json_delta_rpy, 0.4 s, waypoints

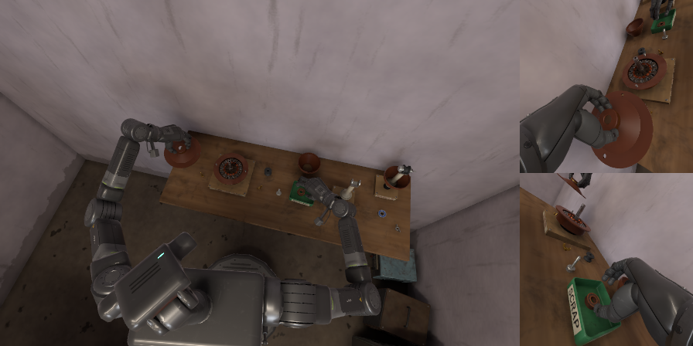R 458 -298 875, 33 29 -90, 66 61 44, 46, tips 15 16 125, 24 77 125, 6 77 126, -10 41 65, -22 39 59. L 559 224 1013, 0 0 -100, -57 82 0, 37, tips 16 -20 124, 24 -71 125, 6 -73 125, -10 -43 56, -22 -42 51. Base. Camera 17 -142 1988, 42 3 -91, 6 -100 -1

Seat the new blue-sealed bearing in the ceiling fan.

{"right": {"position": {"x": -30.2, "y": -36.6, "z": 35.8}, "rotation": {"roll": -1.3, "pitch": 2.8, "yaw": -3.2}, "grip": 0.53, "thumb": {"thumb_x": 0.1, "thumb_y": -2.6, "thumb_z": 0.0}, "index": {"index_x": -0.1, "index_y": 2.5, "index_z": -0.1}, "middle": {"middle_x": 0.0, "middle_y": 2.2, "middle_z": 0.0}, "ring": {"ring_x": 0.0, "ring_y": -0.5, "ring_z": 0.4}, "little": {"little_x": 0.8, "little_y": 0.0, "little_z": 1.0}}, "left": {"position": {"x": 0.0, "y": -0.1, "z": 0.8}, "grip": 0.23, "thumb": {"thumb_x": 1.9, "thumb_y": -23.0, "thumb_z": -6.0}, "index": {"index_x": -1.7, "index_y": 10.5, "index_z": -2.6}, "middle": {"middle_x": 0.5, "middle_y": 11.9, "middle_z": -4.0}, "ring": {"ring_x": -0.2, "ring_y": 0.6, "ring_z": -0.2}, "little": {"little_x": 0.4, "little_y": 0.0, "little_z": -0.1}}, "base": {"forward": 0.1, "left": 0.1, "turn_left": 0.0}}
